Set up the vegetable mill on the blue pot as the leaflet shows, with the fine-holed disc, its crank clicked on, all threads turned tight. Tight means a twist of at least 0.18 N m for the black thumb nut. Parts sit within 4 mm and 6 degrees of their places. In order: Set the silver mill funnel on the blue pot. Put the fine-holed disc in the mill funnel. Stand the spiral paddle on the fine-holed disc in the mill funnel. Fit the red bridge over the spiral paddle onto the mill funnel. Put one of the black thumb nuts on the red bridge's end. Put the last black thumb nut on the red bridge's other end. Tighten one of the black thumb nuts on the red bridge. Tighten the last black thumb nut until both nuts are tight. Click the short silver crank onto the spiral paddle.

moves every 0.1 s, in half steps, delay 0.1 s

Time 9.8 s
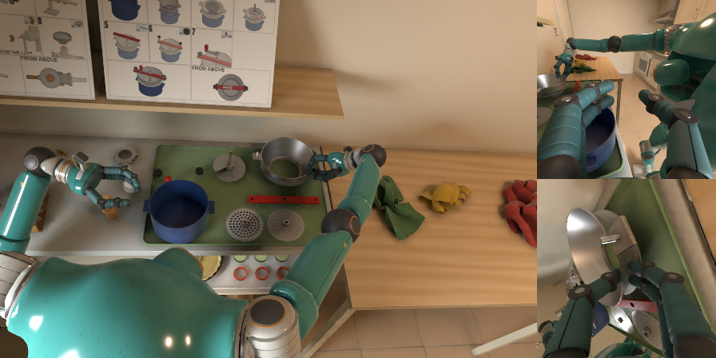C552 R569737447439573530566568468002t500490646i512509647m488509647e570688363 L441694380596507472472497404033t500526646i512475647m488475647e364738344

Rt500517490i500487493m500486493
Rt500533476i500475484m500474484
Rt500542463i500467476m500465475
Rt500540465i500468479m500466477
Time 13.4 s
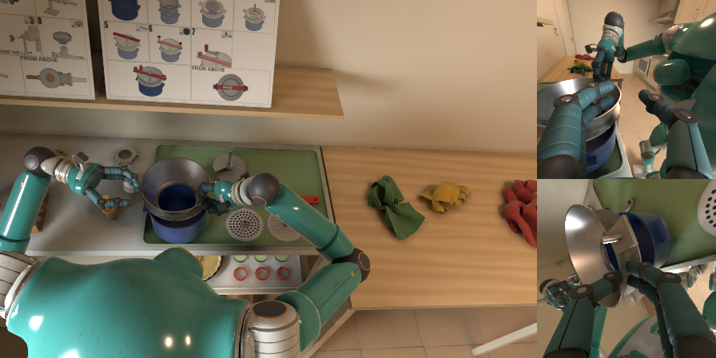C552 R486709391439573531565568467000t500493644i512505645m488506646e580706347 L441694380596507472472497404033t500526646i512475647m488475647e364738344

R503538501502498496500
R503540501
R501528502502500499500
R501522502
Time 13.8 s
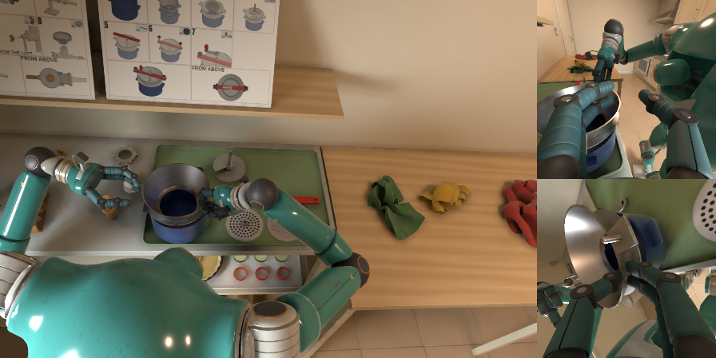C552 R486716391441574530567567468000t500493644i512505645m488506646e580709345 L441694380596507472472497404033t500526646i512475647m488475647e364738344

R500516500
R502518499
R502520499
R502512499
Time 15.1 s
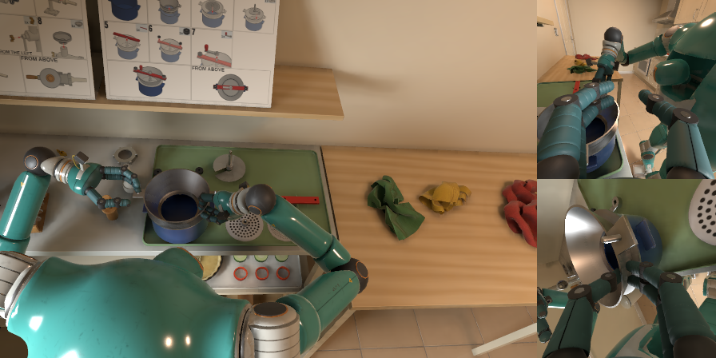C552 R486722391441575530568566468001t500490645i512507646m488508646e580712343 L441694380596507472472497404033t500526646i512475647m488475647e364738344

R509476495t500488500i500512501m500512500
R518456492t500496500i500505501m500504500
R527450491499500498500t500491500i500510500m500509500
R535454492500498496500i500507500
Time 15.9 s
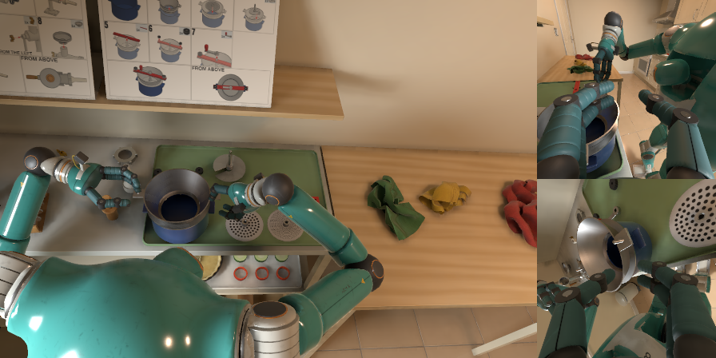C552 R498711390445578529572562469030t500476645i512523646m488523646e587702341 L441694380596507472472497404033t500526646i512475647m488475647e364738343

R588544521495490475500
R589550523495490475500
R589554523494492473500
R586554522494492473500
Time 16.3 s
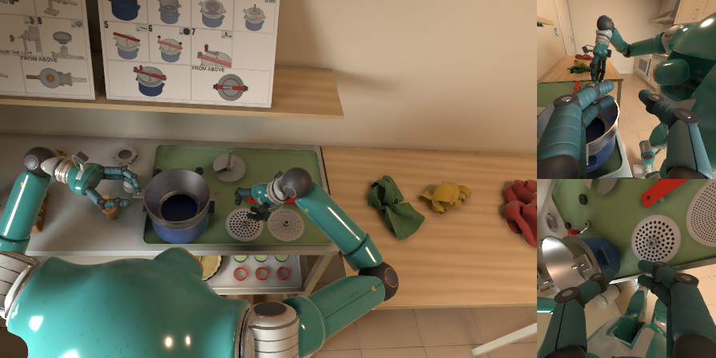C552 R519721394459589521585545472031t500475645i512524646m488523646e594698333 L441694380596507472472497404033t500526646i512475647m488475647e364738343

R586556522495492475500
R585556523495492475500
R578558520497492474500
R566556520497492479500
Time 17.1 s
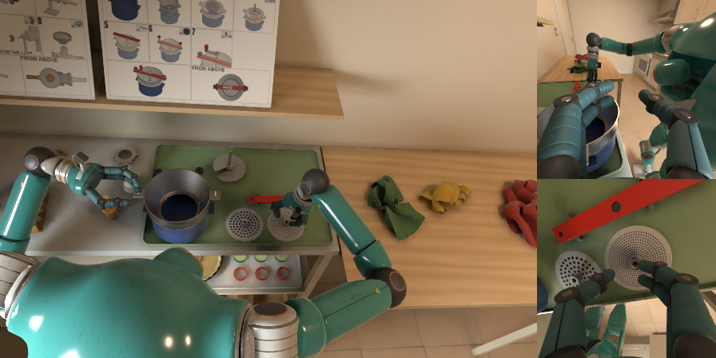C552 R548743401485598513596517479031t500475645i512524646m488523646e595697331 L441694380596507472472497404033t500526646i512475647m488475647e364738344

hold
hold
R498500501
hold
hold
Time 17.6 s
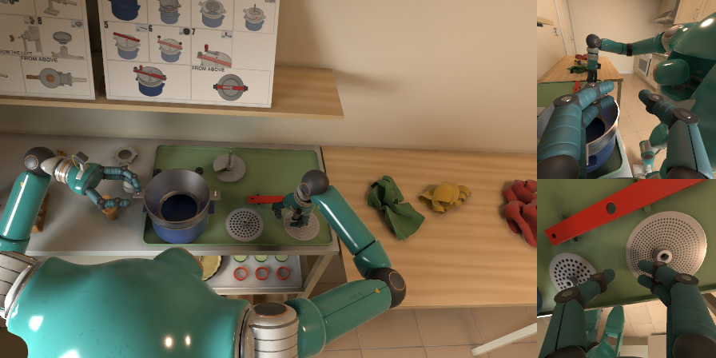C552 R548743402486598513596517479031t500475645i512524646m488523646e595697331 L441694380596507472472497404033t500526646i512475647m488475647e364738344

hold
R520490503500504500500
R540480505499508498500
R552484507499512498500
R551496505500510500500e509496483
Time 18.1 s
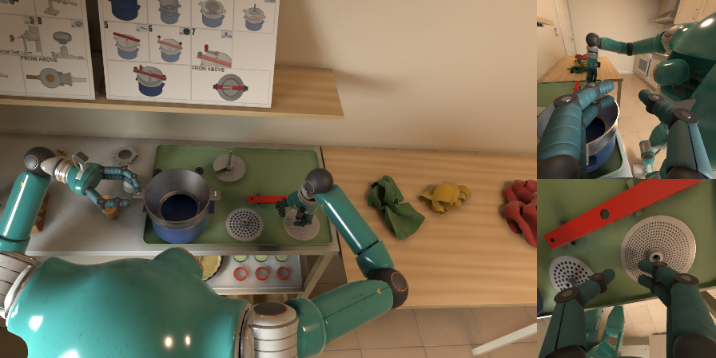C552 R552741402487598513596516477031t500475645i512524646m488523646e596695330 L441694380596507472472497404033t500526646i512475647m488475647e364738344

R541512507500508500500
R525520507500506500500
R512516505500504500500
R504506502
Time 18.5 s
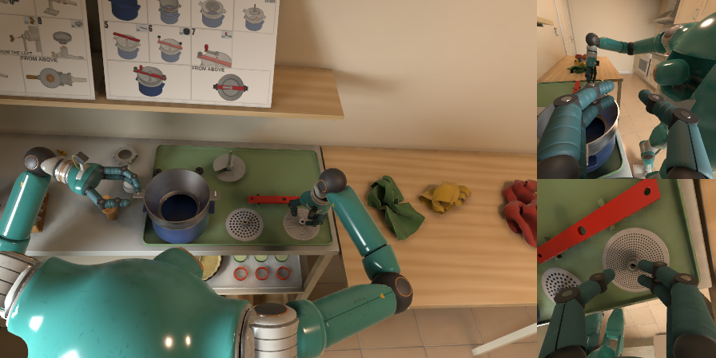C552 R561743404487598514594516470031t500475645i512524646m488523646e597696327 L441694380596507472472497404033t500526646i512475647m488475647e364738343

R500502500500502500500
hold
R500500500
hold
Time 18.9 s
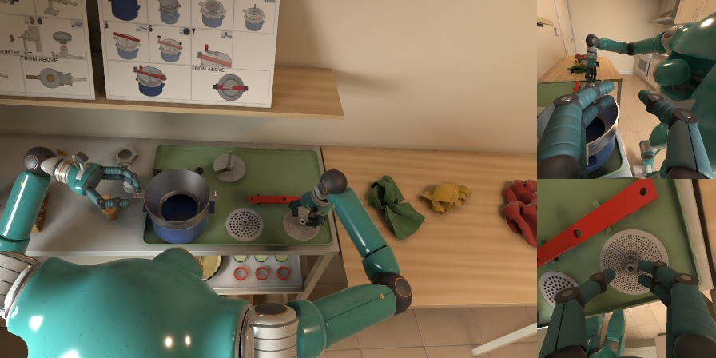C552 R561743404488598514594516469031t500475645i512524646m488523646e597696327 L441694380596507472472497404033t500526646i512475647m488475647e364738344

hold
R502512499
R501524497t500503500i500497500m500497500
R501528497t500504500i500496500m500496500
R500522500i500496500
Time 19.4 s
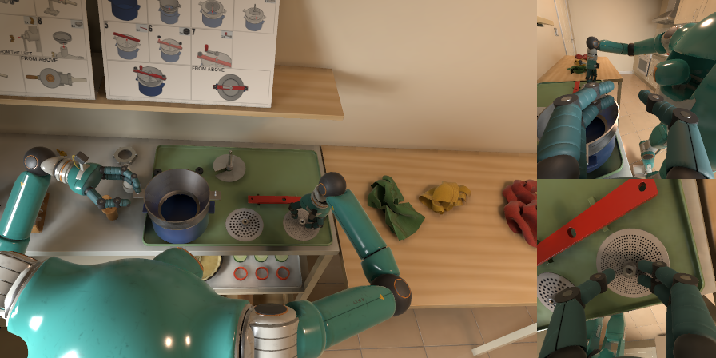C552 R561747403488598514594516469029t500476645i512523646m488522646e597697326 L441694380596507472472497404033t500526646i512475647m488475647e364738344

R500514500t500504500i500496500m500496500
Rt500504500i500496500m500496500
Rt500504501i500496501m500497501
Rt500504500i500496500m500497501
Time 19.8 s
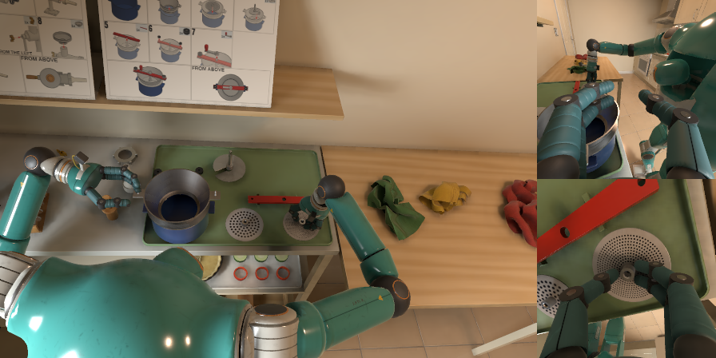C552 R562749403488598514594516469019t500481645i512518646m488517646e597698326 L441694380596507472472497404033t500526646i512475647m488475647e364738344

Rt500504500i500495500m500497501
Rt500505500i500494500m500496501
Rt500501500m500496501
Rt500499500i500495500m500501500
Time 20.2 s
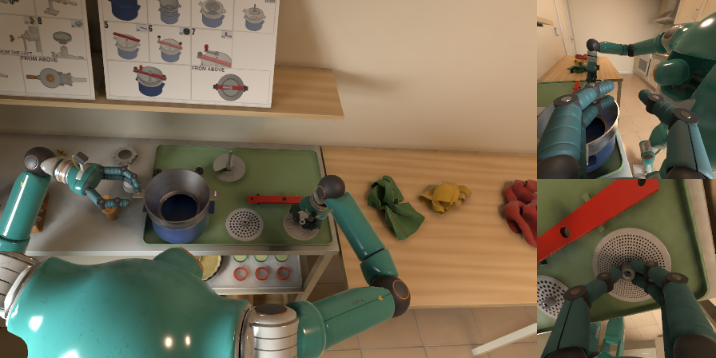C552 R562749403488598514594516469012t500484646i512513647m488514646e597698326 L441694380596507472472497404033t500526646i512475647m488475647e364738343

Rt500505498i500497499m500498499
R498498501t500512496i500494497m500494498
R497478499t500517493i500490495m500490496
R496456500t500517493i500489495m500488496
R486434499i500487494m500487495
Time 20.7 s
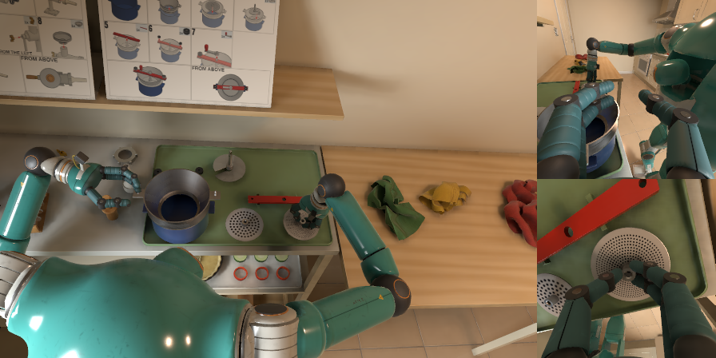C552 R561746403488598514594516469008t500487645i512512647m488513646e597697326 L441694380596507472472497404033t500526646i512475647m488475647e364738344

R468426495
R447422496
R431426496
R419432495
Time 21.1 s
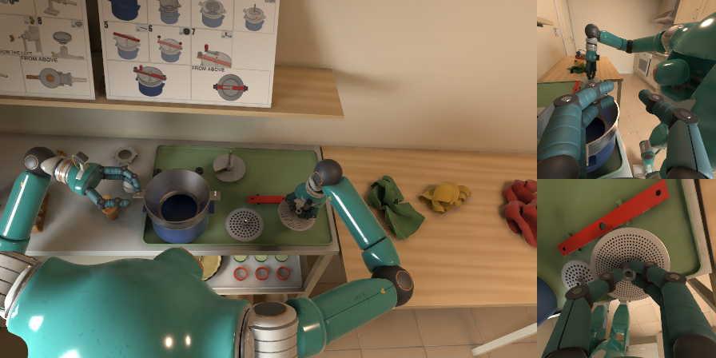C552 R553730403488598515594516469008t500488645i512512647m488513646e597692330 L441693380596507472472497404033t500526646i512475647m488475647e364738344

R416440495
R412444495500498500500e472468555
R411448493e470460556
R409450494e465452556
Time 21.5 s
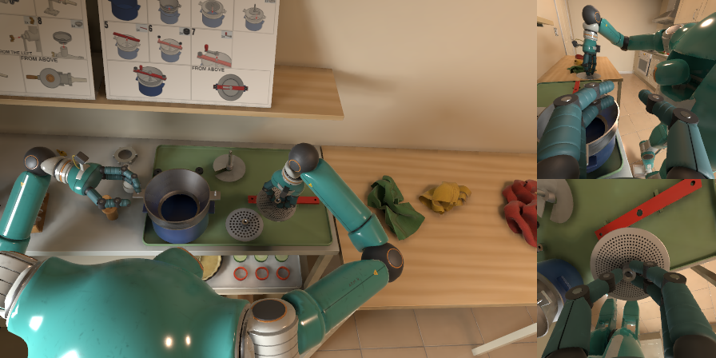C552 R534717402488598515594516470008t500488645i512512646m488513646e592687341 L441694380596507472472497404033t500526646i512475647m488475647e364738344

R406454496e457456559
R404456497e452450557
R403466495e443458558
R403472495500500500500
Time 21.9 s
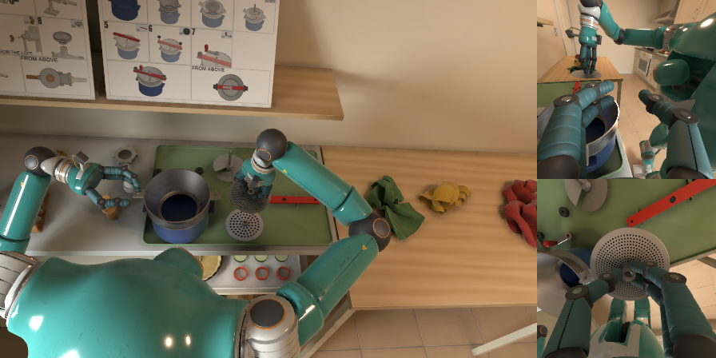C552 R511707401488598515594516470008t500488645i512512646m488513646e580674357 L441694380596507472472497404033t500526646i512475647m488475647e364738344

R400478497e430468556
R398484498e427462550
R398490498500500500500e421472547
R401502499e418488542
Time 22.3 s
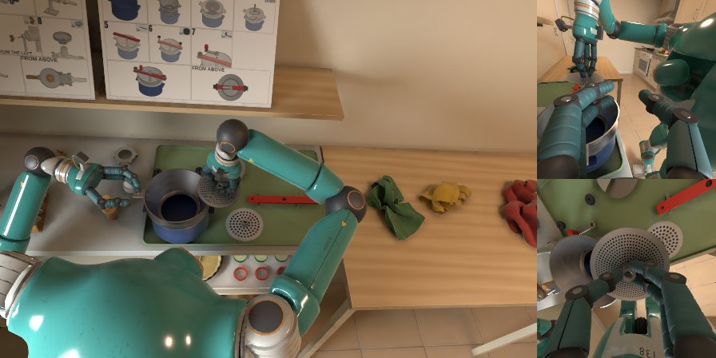C552 R492703400489598515594515470008t500488645i512512646m488513646e568669366 L441694380596507472472497404033t500526646i512475647m488475647e364738344

R405516499
R418532498
R435546498
R452560500499500503500
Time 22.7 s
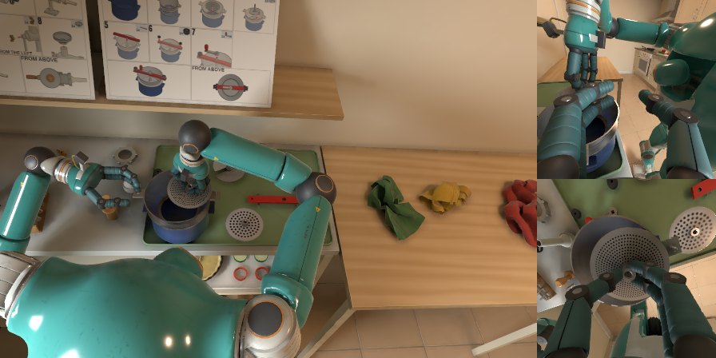C552 R473708400489598514594515470008t500488645i512512646m488513646e551669374 L441694380596507472472497404033t500526646i512475647m488475647e364738344

R463566500
R479558500
R491538500501500502500
R497522499
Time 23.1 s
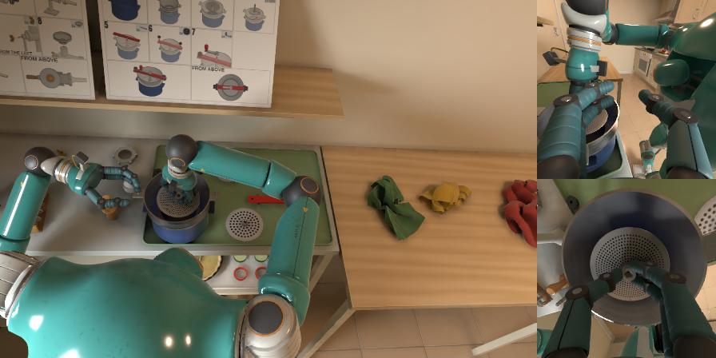C552 R466722400488598514594516470008t500488645i512512646m488513646e545677376 L441694380596507472472497404033t500526646i512475647m488475647e363738344

R499510498
hold
hold
hold
R499514503494500494500
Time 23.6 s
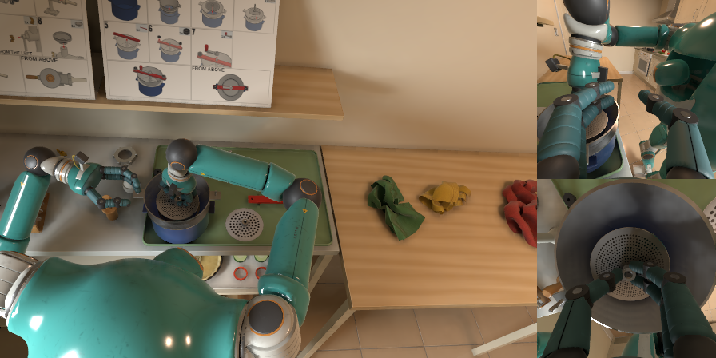C552 R465723400487598514594517470008t500488645i512512646m488513646e545678376 L441694380596507472472497404033t500526646i512475647m488475647e363738344

R498528504490500487500
R497530502490500487500
R498524501492500491500
R498520501
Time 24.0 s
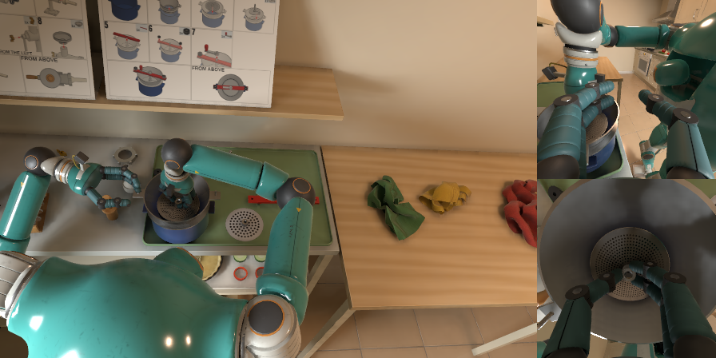C552 R465728401494599509595509469008t500488645i512512646m488513646e541678377 L441694380596507472472497404033t500526646i512475647m488475647e364738344

R500516500499500498500
R500520500t500513494i500487494m500486494
R500522500
R500516500
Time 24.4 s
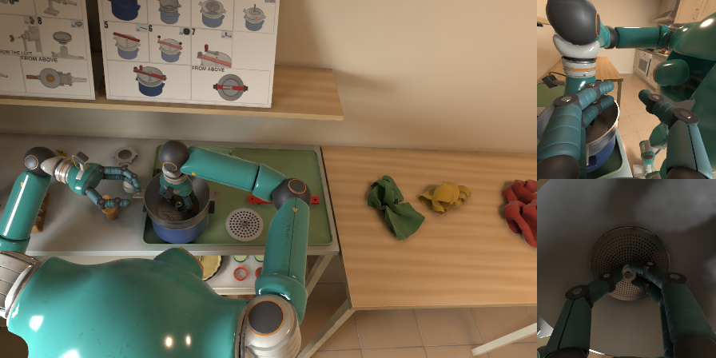C552 R465732401496600507595506469008t500487645i512512646m488513646e539680377 L441694380596507472472497404033t500526646i512475647m488475647e364738344

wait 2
Rt500511496i500491497m500491497
R500502500t500504499i500497499m500497499
Rt500499500i500501500m500501500
R500498500t500498500i500502500m500502500
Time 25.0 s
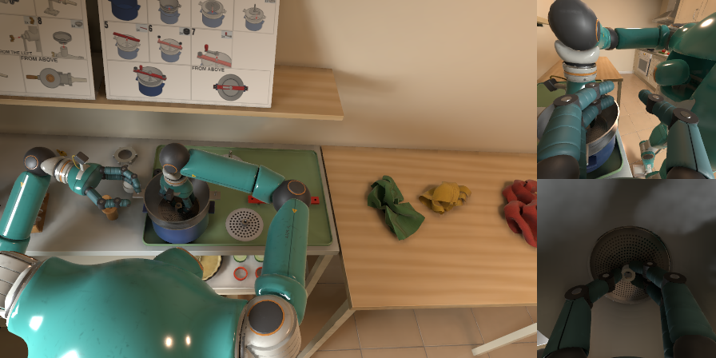C552 R465733401496600507595506469009t500486645i512512646m488513646e539681377 L441694380596507472472497404033t500526646i512475647m488475647e364738344

R500476500t500497500i500503500m500503500
R504448502500498500500t500501500i500499500m500499500
R510430510506492503500t500496500i500505500m500504500
R523428519513484506500t500494500i500507500m500506500
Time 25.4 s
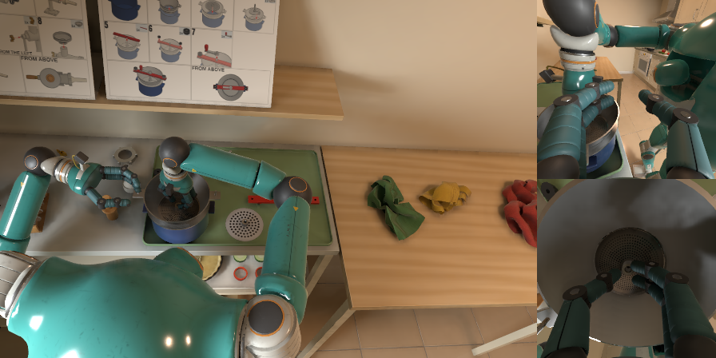C552 R466724402495599509596507471013t500484646i512514646m488515646e541676377 L441693380596507472472497404033t500526646i512475647m488475647e364738344

R537434532520474511500t500493500i500508500m500507500
R548442544527466515500
R554458550533462513500
R554472550535464512500
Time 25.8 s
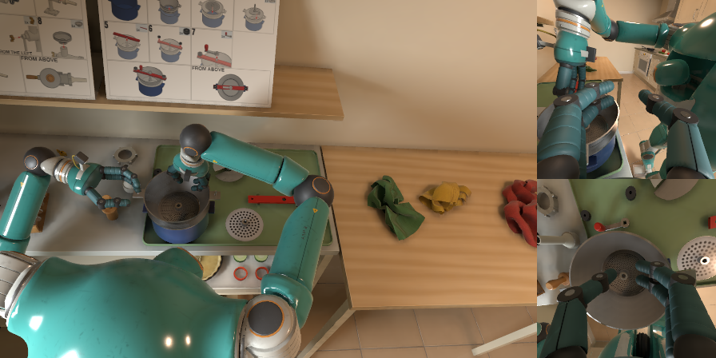C552 R474712409484596522598518493026t500478646i512521646m488521646e551672374 L441694380596507472472497404033t500526646i512475647m488475647e363738344

R553488548537466513500
R552504547538466511500
R553518548540466510500
R551526549540470510500
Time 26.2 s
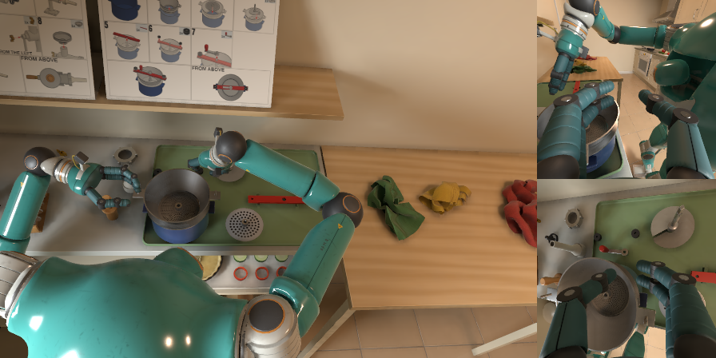C552 R485710420468585542594523524027t500477646i512522646m488522646e568675366 L441694380596507472472497404033t500526646i512475647m488475647e363738344

R550532548542472509500
R550536548544474505500
R550538548544476505500
R550540548544478505500
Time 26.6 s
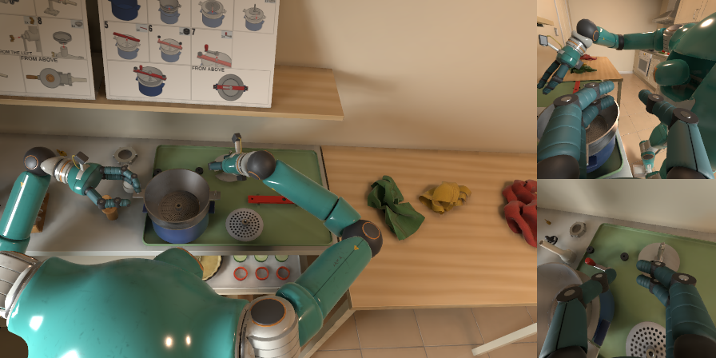C552 R496717431454568558586515550027t500477646i512522646m488522646e581685354 L441694380596507472472497404033t500526646i512475647m488475647e363738344

R547538547542484506500
R543536543539488508500
R535526533527492508500
R525518523517496506500
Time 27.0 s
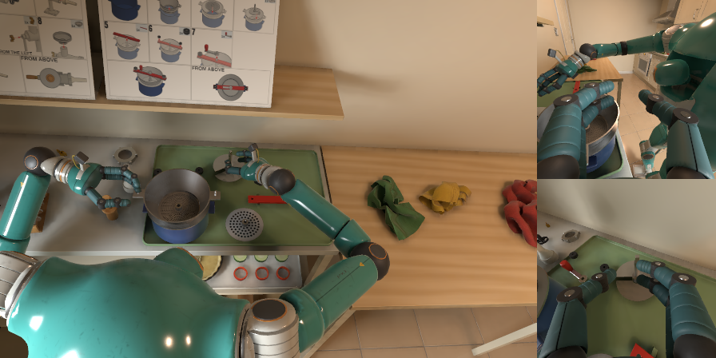C552 R506725441445547569579502562027t500477646i512522646m488522646e587694345 L441694380596507472472497404033t500526646i512475647m488475647e363738344

R512508514511498503500
hold
hold
hold
hold
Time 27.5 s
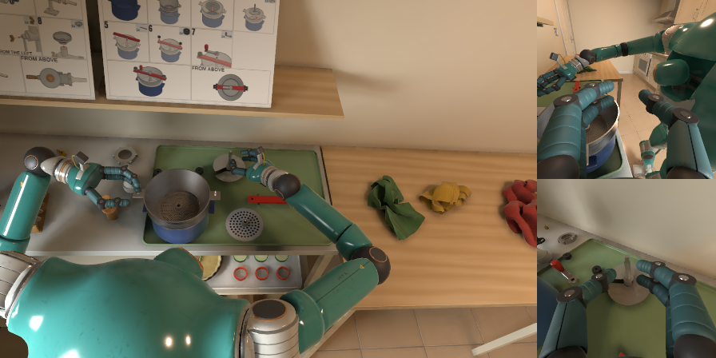C552 R508726443443542571578500563027t500477646i512522646m488522646e588696343 L441694380596507472472497404033t500526646i512475647m488475647e363738344

R492514514
R483526526
R480530530
R480528530501500502500t500505500i500496500m500497500
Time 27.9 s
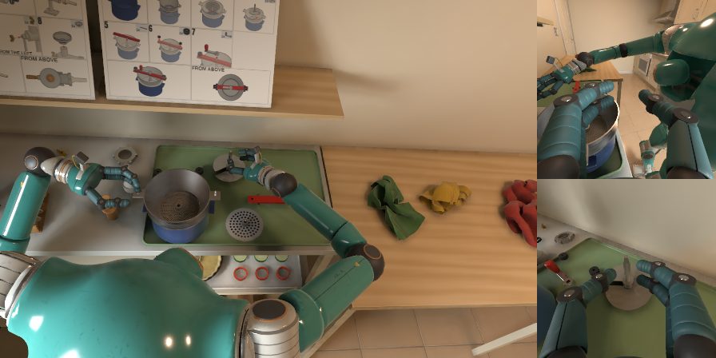C552 R505730447443542570577500563027t500477646i512522646m488522646e585698346 L441694380596507472472497404033t500526646i512475647m488475647e363738344

R482524524i500495500m500496500
R484520521t500505500
R491512512t500505500i500495500m500496500
Rt500505500i500495500m500496500
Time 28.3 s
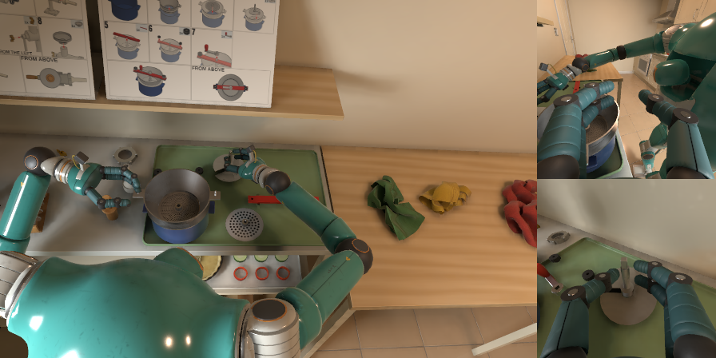C552 R502735452442541571577500563017t500483646i512517647m488518646e579701351 L441694380596507472472497404033t500526646i512475647m488475647e364738344

Rt500505500i500495500m500496500
Rt500505500i500495500m500496500
Rt500505500i500495500m500496500
Rt500500499i500499500m500496501
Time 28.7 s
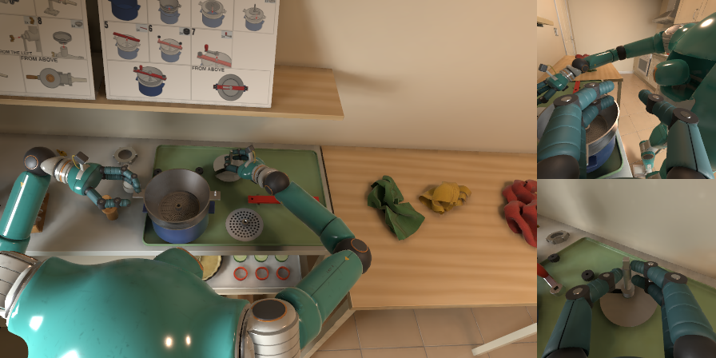C552 R502735452442541571577500563009t500487646i512513647m488514646e579701350 L441694380596507472472497404033t500526646i512475647m488475647e364738344

Rt500500499m500496500
Rt500504499i500497499m500499500
Rt500508497i500495498m500498498
R500496500t500512496i500493497m500496497
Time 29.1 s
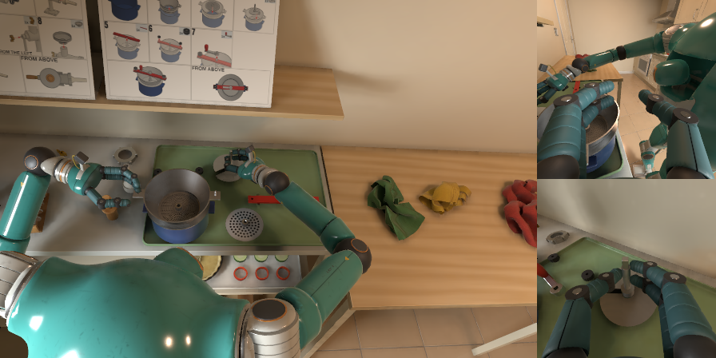C552 R502735452442541571577500563008t500487646i512512647m488512647e580701350 L441694380596507472472497404033t500526646i512475647m488475647e364738344

R500476500i500492497m500494497
R498450497500498500500
R489426485500496500500
R480412472500494500500i500491497
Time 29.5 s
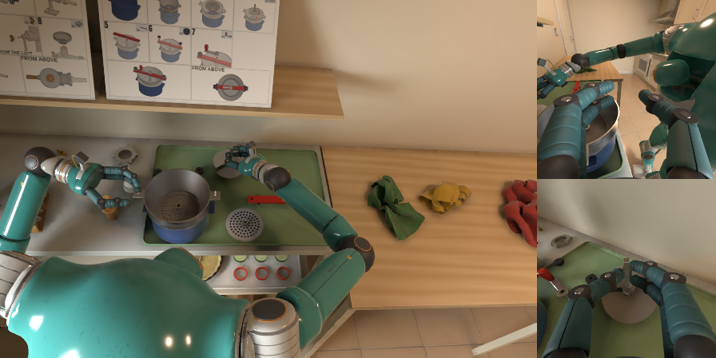C552 R501728451442541570577500564006t500489645i512512647m488512646e581699351 L441694380596507472472497404033t500526646i512475647m488475647e364738344

R474410458498490501500
R469412449498488501500
R463418443500488500500
R459426436500488500500e511460496
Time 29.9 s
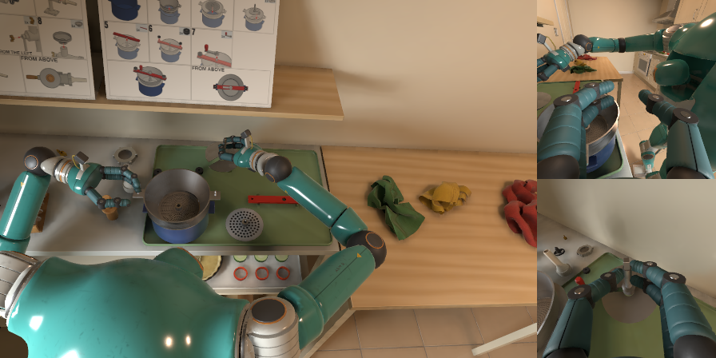C552 R495709441437542566572501569006t500489646i512512647m488512646e584690350 L441694380596507472472497404033t500526646i512475647m488475647e364738344

R455438429498486501500e510466497
R449448423499486503500e506476499
R446470418501486502500
R444482414500486500500
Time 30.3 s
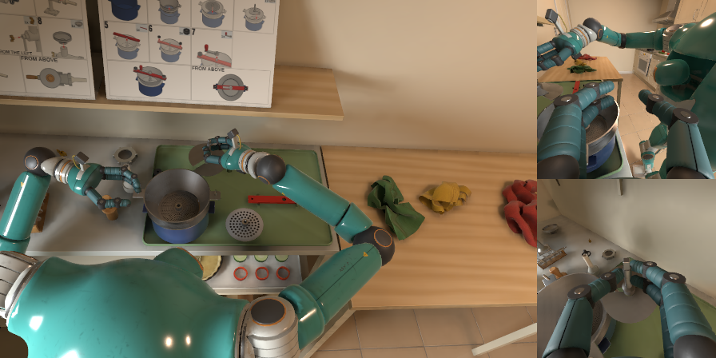C552 R483696423430541559565501576006t500489646i512512647m488512646e587683349 L441694380596507472472496404033t500526646i512475647m488475647e364738344

R443498415500486500500
R446510420500486500500
R455528433500486500500
R466542448500488500500
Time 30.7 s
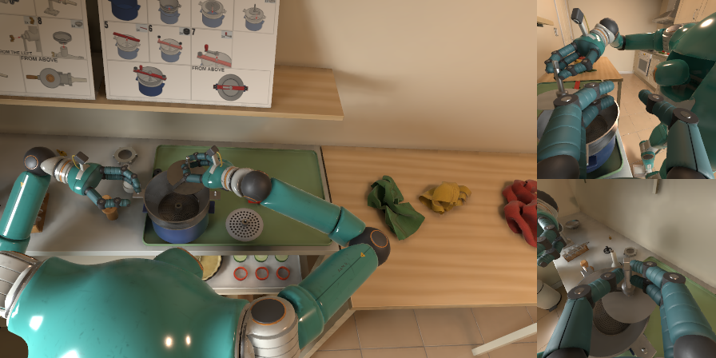C552 R473697408425541552558501582006t500489646i512512647m488512646e585686350 L441694380596507472472497404033t500526646i512475647m488475647e364738344

R476560461500490500500
R482566473502492499500
R491558484e496536489
R496540493500498500500e499522489
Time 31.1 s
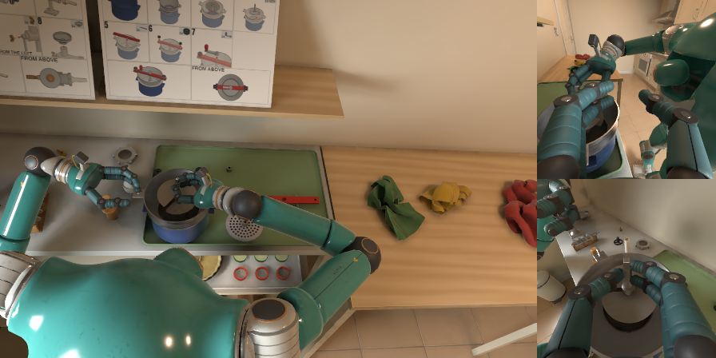C552 R467710400422542547552500585006t500489646i512512647m488512646e583696349 L441694380596507472472497404033t500526646i512475647m488475647e363738344

R499524498e499512494
R500512500e501506497
hold
hold
